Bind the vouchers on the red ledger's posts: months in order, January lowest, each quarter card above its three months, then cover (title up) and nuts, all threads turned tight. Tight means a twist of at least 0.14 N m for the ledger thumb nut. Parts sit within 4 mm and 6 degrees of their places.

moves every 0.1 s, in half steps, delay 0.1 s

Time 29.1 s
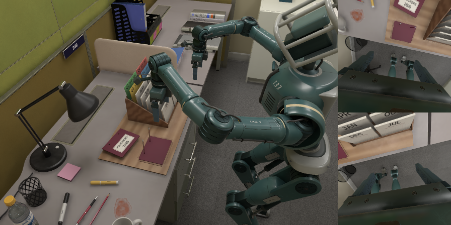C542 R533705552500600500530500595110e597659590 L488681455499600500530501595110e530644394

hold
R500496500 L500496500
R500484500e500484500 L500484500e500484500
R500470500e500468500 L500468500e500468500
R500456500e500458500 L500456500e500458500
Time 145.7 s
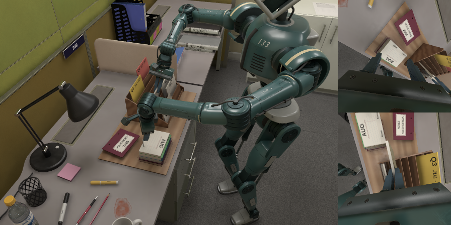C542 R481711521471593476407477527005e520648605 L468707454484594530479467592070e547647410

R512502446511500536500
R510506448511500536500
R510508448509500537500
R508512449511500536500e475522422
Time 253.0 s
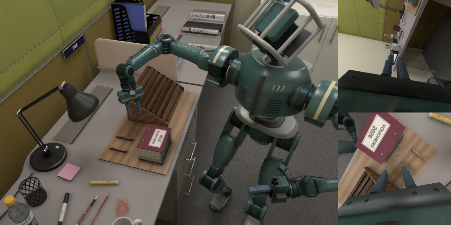C542 R456720495513597480417500444038e492669565 L568730393400508499508600499013e686686383

R494486608507470503500e542508539
R489488608505470504500e541506532
R485490609505468504500e540504530
R483494608505470504500e533504525
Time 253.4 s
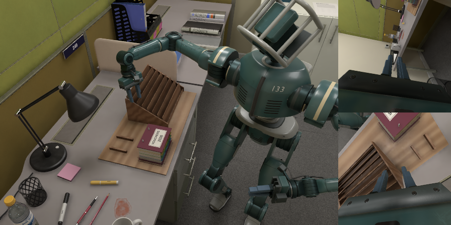C542 R454717519515598486432500427038e501670574 L568729393400508499508600499013e686686383

R478496608505470504500
R476496609504470506500
R476496607504470506500
R477496605504470506500
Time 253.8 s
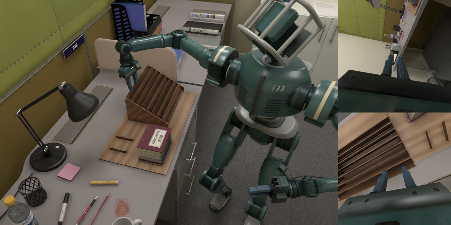C542 R450716542513599492450500413038e508670579 L568730393400508499508600499013e686686383

R478502599504472506500
R480512589503474503500
R485534565500482500500e500506500
R489556541499488497500e493510495
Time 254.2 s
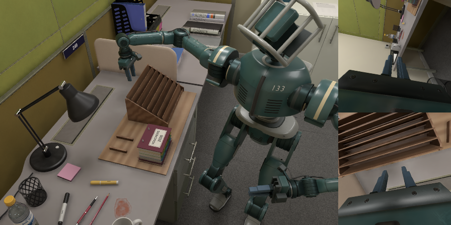C542 R445717562512599496468500405038e511669581 L568730393400508499508600499013e686686383

R493574517499494493500e489508491
R498586504498498490500e479506487
R499590497498500490500
R500584500497500492500
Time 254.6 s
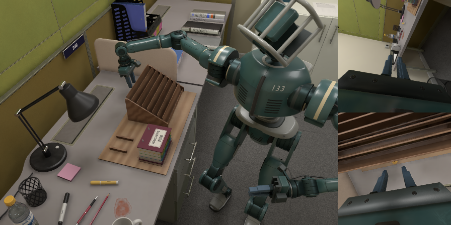C542 R444734566518598495471500404038e509671580 L568729393400508499508600499013e686686383

R500564500498500495500
R500542500500500496500
R500520500
hold
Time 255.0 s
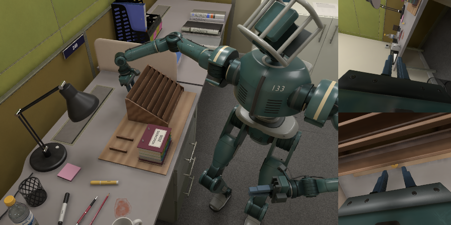C542 R444746566523597494471500404038e504672576 L568730393400508499508600499013e686686383

hold
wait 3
R499500502
hold
hold
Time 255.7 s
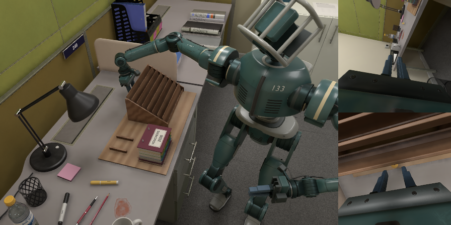C542 R444746566523597494471500404038e504672576 L568730393400508499508600499013e686686383

R500498500
hold
hold
R503510499
R507522499499500502500
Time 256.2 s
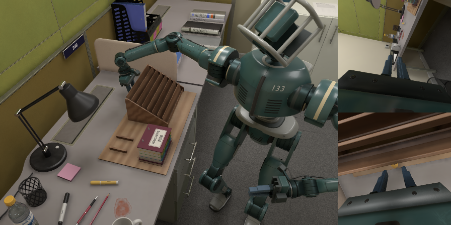C542 R444746566523597494471500404038e504672576 L568730393400508499508600499013e686686383

R510536498500500504500
R514546497
R513546495501500503500
R510538498
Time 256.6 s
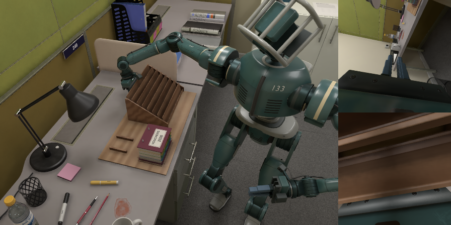C542 R447753566521598494471500404038e505672577 L568729393400508499508600499013e686686383

R505526498
R503516499
hold
R500502500
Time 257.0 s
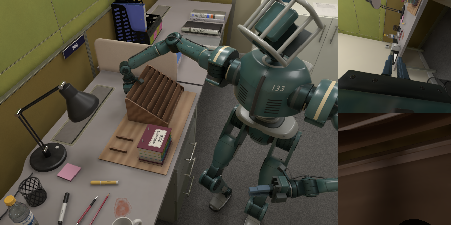C542 R448760565520598494471500404038e504673576 L568730393400508499508600499013e686686383

R500500500500500500462
hold
hold
hold
